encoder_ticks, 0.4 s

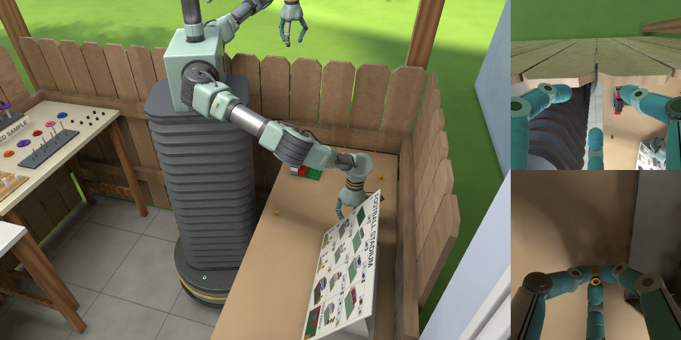R joints 76 40 -111 68 -115 74 -31, 543 -372 46, -3 -12 -99, -75 -66 10, 10, tips 0 -14 146, 11 6 146, -11 6 147. L joints 110 54 -75 117 -122 146 21, 381 269 477, -1 0 -100, 99 17 -1, 60, tips 0 38 146, 33 -19 147, -33 -19 147. Torso joints 483. Base. Camera 247 -1236 1014, -3 77 -64, 100 -1 -5
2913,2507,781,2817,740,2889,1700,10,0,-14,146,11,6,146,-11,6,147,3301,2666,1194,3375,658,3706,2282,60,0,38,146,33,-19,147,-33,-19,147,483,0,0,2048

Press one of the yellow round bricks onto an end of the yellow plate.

2951,2444,785,2947,684,2967,1941,0,0,-1,140,-5,-3,136,5,-4,136,3301,2666,1194,3375,658,3705,2281,60,0,37,146,33,-19,146,-33,-19,146,483,0,0,2048
